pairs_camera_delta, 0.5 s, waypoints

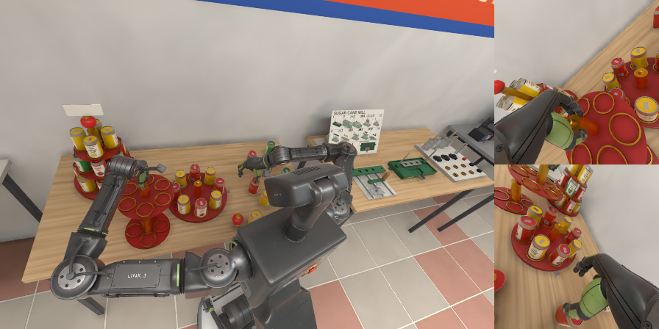R 7 62 1078, -17 68 72, -88 -43 20, 63, tips 15 8 124, 24 86 125, 6 86 125, -10 40 66, -22 38 60. L -403 68 891, -17 69 70, 17 72 -67, 25, tips 16 -24 124, 24 -62 125, 6 -68 126, -10 -43 56, -22 -42 51. Base. Camera 972, 17 -68 -71

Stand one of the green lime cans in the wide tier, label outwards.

R: position x=+188 y=+13 z=+56 rotation rx=-2.2 ry=+8.1 rz=+7.9 grip=+1 thumb thumb_x=+0 thumb_y=-1 thumb_z=+0 index index_x=+0 index_y=+0 index_z=+0 middle middle_x=+0 middle_y=+0 middle_z=+0 ring ring_x=+0 ring_y=+0 ring_z=+0 little little_x=+0 little_y=+0 little_z=-1 | L: position x=+167 y=-57 z=+79 rotation rx=+0.4 ry=+0.5 rz=+0.3 grip=-15 thumb thumb_x=+2 thumb_y=-28 thumb_z=-9 index index_x=-2 index_y=+9 index_z=-3 middle middle_x=+0 middle_y=+16 middle_z=-7 ring ring_x=+0 ring_y=+0 ring_z=+0 little little_x=+1 little_y=+1 little_z=+1 | base forward=+0 left=+0 turn_left=+0.0
